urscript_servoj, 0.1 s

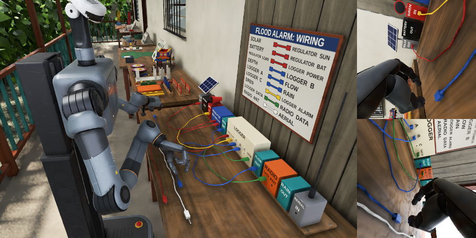R joints 12 33 -71 122 -38 -115 53, 382 -150 882, 12 -66 -74, 98 -3 19, 12, tips 16 26 123, 25 67 125, 6 44 75, -13 41 66. L joints -54 50 -4 134 -36 -64 54, 297 480 882, -1 67 -74, -96 -23 -19, 13, tips 16 -26 123, 25 -67 125, 6 -44 74, -13 -41 67. Torso joints 676. Base. Camera 289 -891 1499, 10 89 -45, 99 -12 -1
servoj([0.2150, 0.5754, -1.2394, 2.1378, -0.6673, -2.0114, 0.9239]) # right
rq_move(222) # right
set_thumb([0.016, 0.026, 0.123]) # right
set_index([0.025, 0.067, 0.125]) # right
set_middle([0.006, 0.044, 0.075]) # right
set_ring([-0.013, 0.041, 0.066]) # right
servoj([-0.9396, 0.8729, -0.0759, 2.3394, -0.6235, -1.1122, 0.9389]) # left
rq_move(222) # left
set_thumb([0.016, -0.026, 0.123]) # left
set_index([0.025, -0.067, 0.125]) # left
set_middle([0.006, -0.044, 0.074]) # left
set_ring([-0.013, -0.041, 0.067]) # left
set_torso([0.676])
set_base([0.000, 0.000, 0.0000])

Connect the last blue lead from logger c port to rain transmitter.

servoj([0.1472, 0.5706, -1.1943, 2.1361, -0.7206, -2.0145, 0.9121]) # right
set_index([0.025, 0.067, 0.124]) # right
set_middle([0.006, 0.044, 0.074]) # right
servoj([-0.8679, 0.8240, -0.1339, 2.3394, -0.6241, -1.2672, 0.9285]) # left
set_index([0.026, -0.067, 0.125]) # left
set_middle([0.006, -0.044, 0.075]) # left
set_base([0.000, 0.000, 0.0002])
